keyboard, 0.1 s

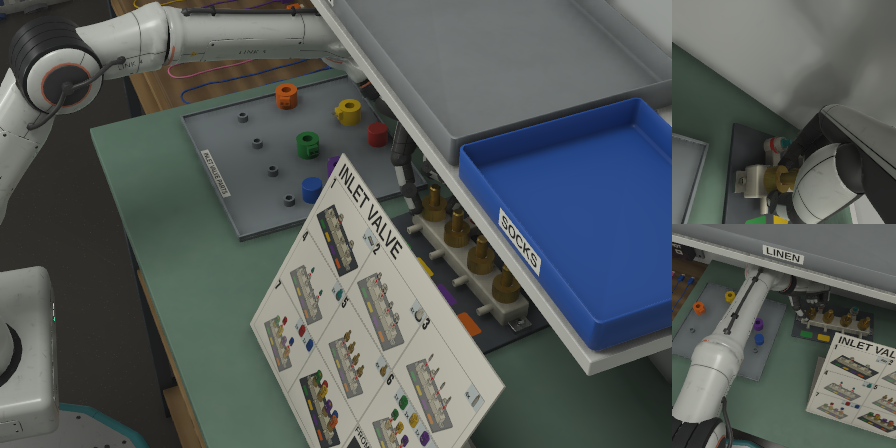R 121 1069 1211, -1 91 -41, 100 -3 -9, 16, tips 19 39 176, 22 91 178, 9 62 91, -14 58 81, -31 59 74. Base. Camera 1130, -2 68 74, 100 3 0

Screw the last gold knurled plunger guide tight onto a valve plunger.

> e2 x15 thumb 1 0 0 middle 0 1 -1 ring 0 1 0
